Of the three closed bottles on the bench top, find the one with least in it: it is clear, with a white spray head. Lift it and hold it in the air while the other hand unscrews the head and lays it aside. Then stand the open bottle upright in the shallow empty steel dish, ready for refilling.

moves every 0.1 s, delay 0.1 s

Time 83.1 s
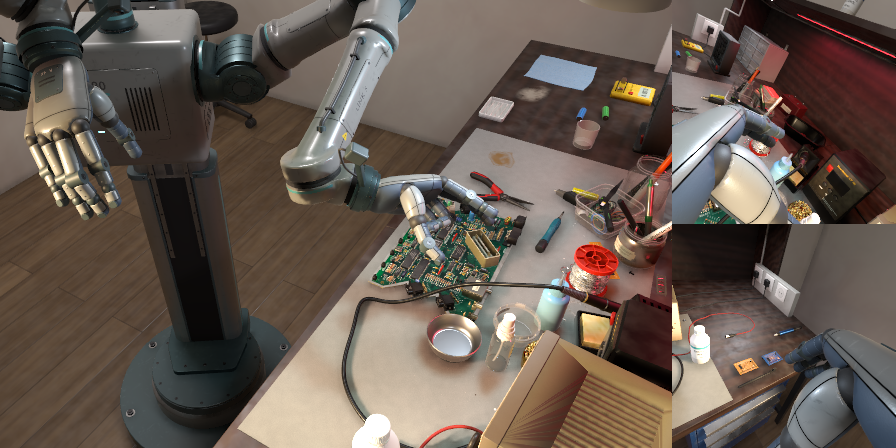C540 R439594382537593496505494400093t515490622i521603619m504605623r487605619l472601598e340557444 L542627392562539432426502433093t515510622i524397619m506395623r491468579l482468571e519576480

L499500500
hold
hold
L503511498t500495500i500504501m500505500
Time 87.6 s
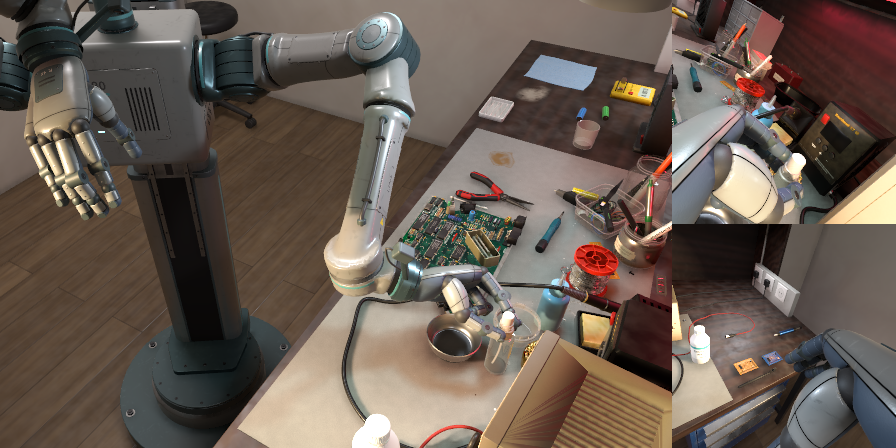C540 R439594382537593496505494400093t515490622i521603619m504605623r487605619l472601598e340557444 L556653373561538430424500435016t515468621i524439623m507436623r492471569l484470559e519592460

Lt499496499i500501500m500504499r500500496l500499499
hold
Rr500499500 Lt500494498l500499502
Ri501500500m501500500r500482503l500494503 Lr500499498
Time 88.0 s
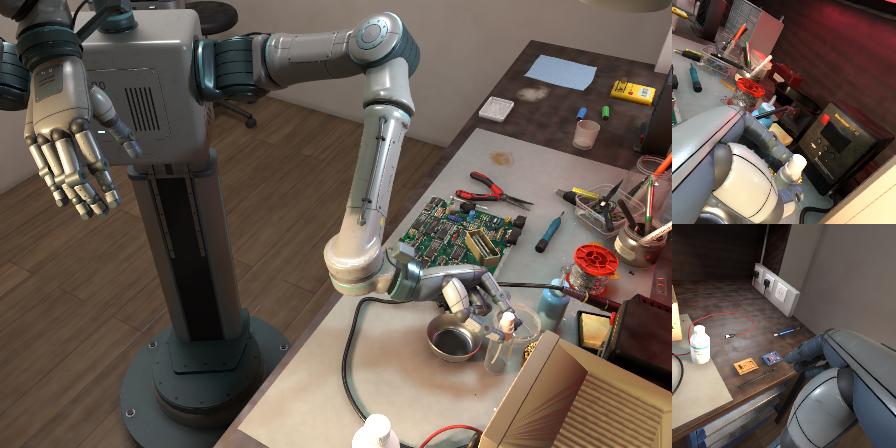C540 R439594382537593496505494400093t515490622i521603619m504605623r487605619l472601598e340557444 L556653373561538430424500435018t515470622i524438623m506436623r492471566l484469557e519592460

Ri502500500m502500500r501452496l501474507
Rr502437476l507445495
Ri502500500r503446462l509440475
Rr503469462l508457467
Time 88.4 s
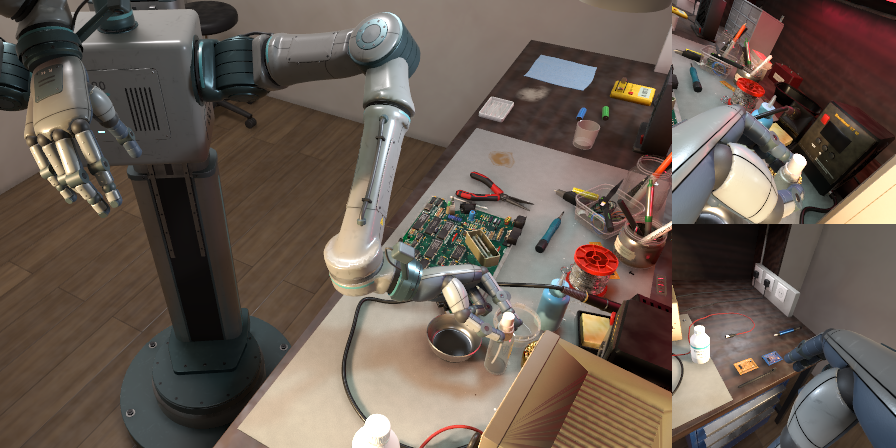C540 R439594382537593496505494400093t515490622i523603619m506605623r489551610l476563603e340557444 L556653373561538430424500435017t515470622i524438623m507436623r492471566l483469558e519592460

Rr501490481l504483476
Rr501498494l502495489
Rt500506500i500495502m500494500r500499495l502498495 L500498500t500493498i500502499m500505498r500500499l500500502
Rt500512500i500490503m500488500 L499489500t500488496i499505499m499508497r500500498
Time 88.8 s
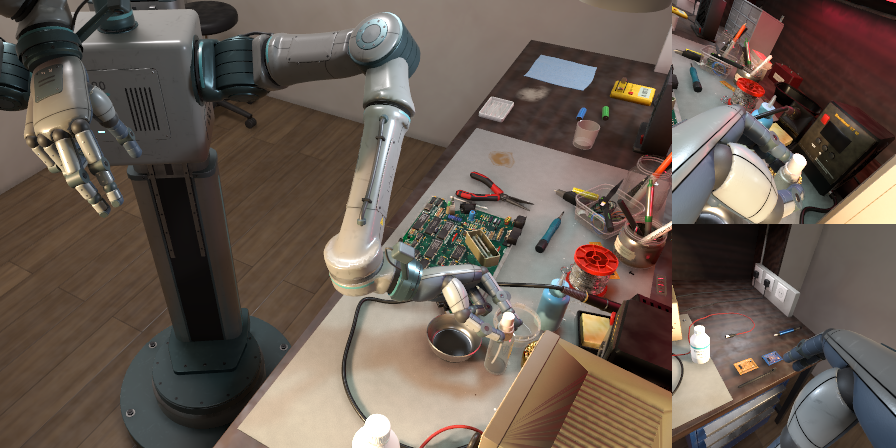C540 R439594382537593496505494400093t515490622i524603619m506605623r491532583l481533573e340557444 L556653373561538430424500435018t515470622i524438623m507436623r492471566l483469558e519592461

Rt500512500m500488500 L497478501t500487496l500500501
Rt500511500i500490502m500488500 L492468502500504500500t501481493i499508498m499511495l501500500
R500501500500500499500t500512500i500489501m500488500 L486465503500508500500t502480493m500512495r499500497l501500499e507491526
R505508500500500495500t500511500i500489501m500489500 L480474503500512500500i499509498
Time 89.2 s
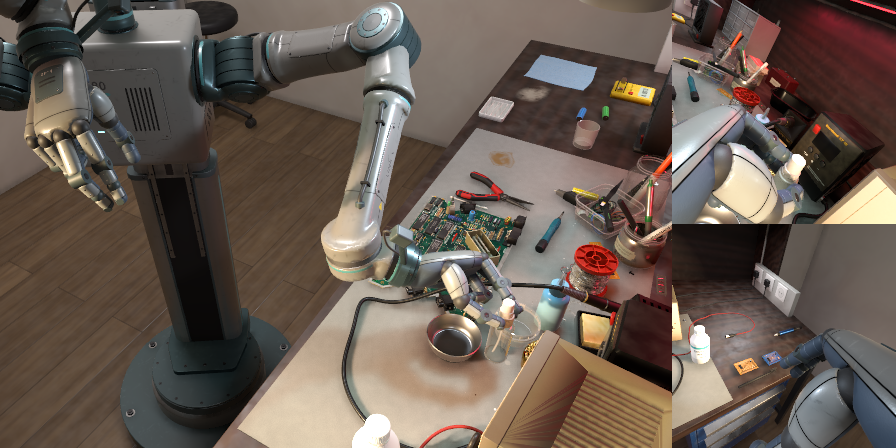C540 R439594382537593496505494400072t515504622i524591622m506591623r491531579l482532570e339558443 L554642374557538427422500438016t515469621i524440622m506436623r492471565l483469558e521588468

R510516500501500491500t500509500m501495500 L476488502500516500500t502481493i499507498
R513523498502500487500t500501500i500498500 L474496501500518499500
R515526498502500485500t500504500i499494500m500495499r500499497l501500499 L475499500499517499500t501484495i499506499m499510497
R512522499501499488500t500498500i500498500m500498500r500500499l500501500 L480500500499514500500t501487496i499503499m499508497
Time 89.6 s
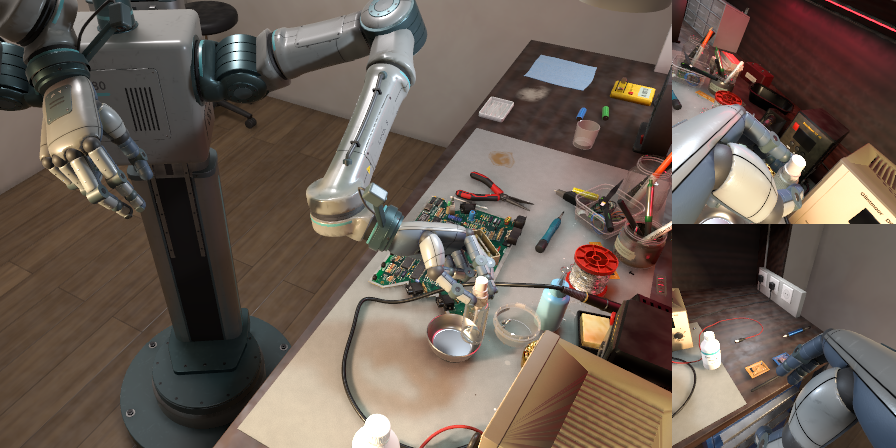C540 R444602382551586498504495400055t515513622i524583623m507583623r491531579l482532570e337562439 L542637374539538416409501458016t515469622i524440622m507437623r492471564l483469557e526591480

R508515500501499491500t500501500i500499500 L486500500500510500500t500490497i499502500m499507498
R506511500501500493500t501512498i500494500m500494499r500500498l501500500 L490500500500507500500t500492498i499500500m500505498
R506510499500500494500t500501500i500501500m500501500r501500500l501500501 L489500499500507500500t500494499m500504499r500500499l501500502e497490504
R507511499500500494500m500501500 L488499498500508499500t500495499i500499500r500500501l501500504e480453493
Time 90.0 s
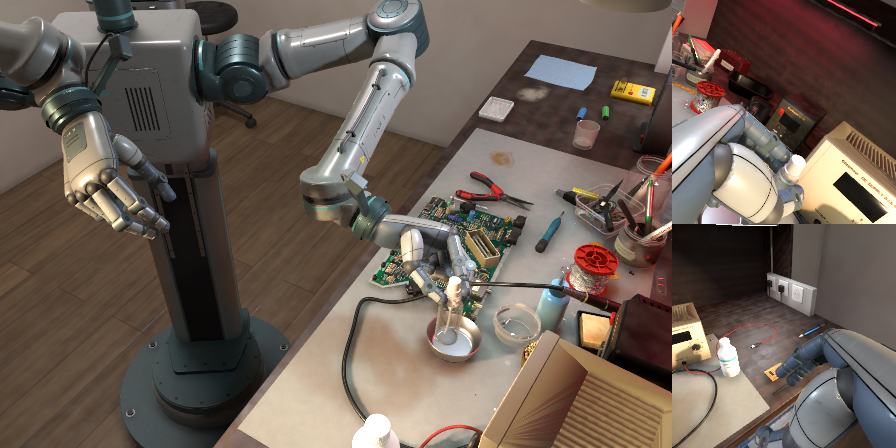C540 R448608382562579499504496400045t516518622i524578623m506578622r491531578l482532569e335566436 L535637374526537411404500472017t514470622i523439623m506436623r492471564l483469557e526591485

R508515499501500491500 L486497500499509499500t500495499m500504499r500500503l501500505e462429485
R511523499502500487500 L480496501499513500500t500496499m500504499r500499504l501500505e453432485
R515529498502500484500r499500500l500500501 L475497500500517500500t500497499m500503499r499499504l500499505e452445489
R518530499502500483500 L474499500500518500500r499499503l500499505e458461492
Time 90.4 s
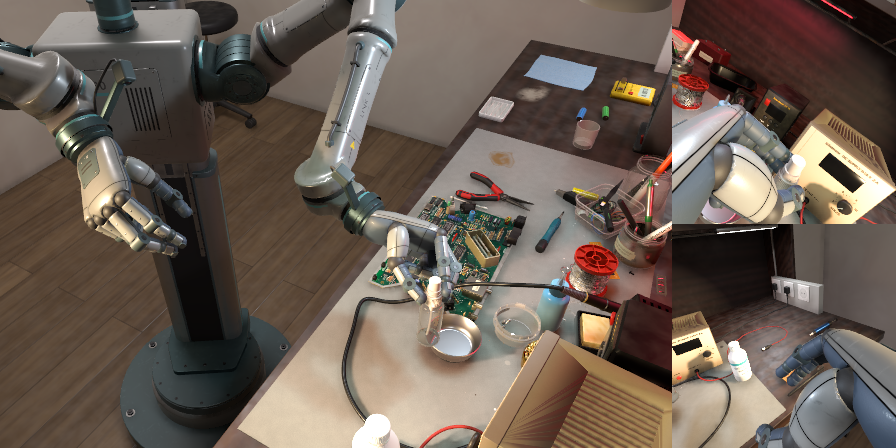C540 R453616381574568501504497400051t515514622i524581623m506581623r492531578l482532570e336572430 L527636374510537407401501490018t514470622i523438623m506436624r492470569l483469561e508564479

R519530499502500482500 L474500499500518500500t500498499r499500503l500499505e466473493
R519530499502499482500r500500499 L473499499500519500500t500496499r500500502e472480496
R518531498502500482500 L473499499501518500500t501494499i500501500m500504499l501500502e477485497
R520532497502500482500 L475498499500517500500t501491498i500503500m500505498r500500497l501500499e482489498
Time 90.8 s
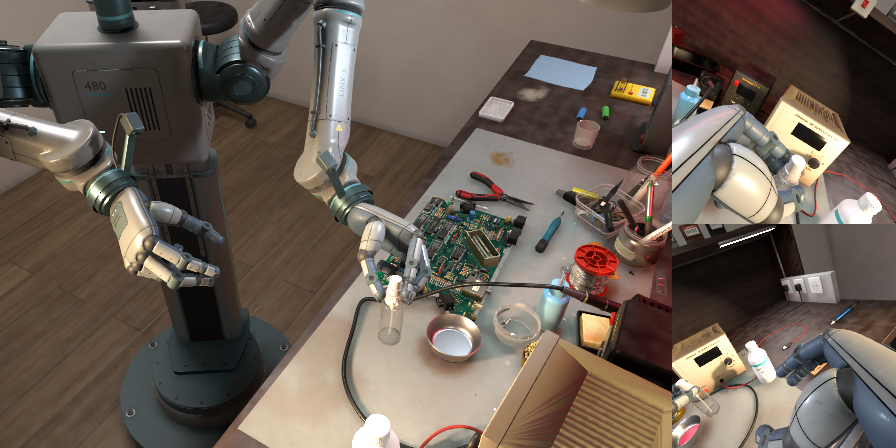C540 R461627381587550504505499400052t515514622i524581623m506581623r491532579l482532571e336587421 L516636375488537408401501513018t515471622i523438623m506436623r491470573l482469565e498556477

R524531495501500483500 L478499499500516501500r500501496l501500497e488493499
R529529492501501485500 L481501500500513501500t500493498r500501496l501500497e493496500
R530524489501501490500 L485500500500511500500t500495498i500501499r500501496e496498500
R529517488500500495500 L487499499500509500500t500496499m499504499r500500498l501500500e498499500
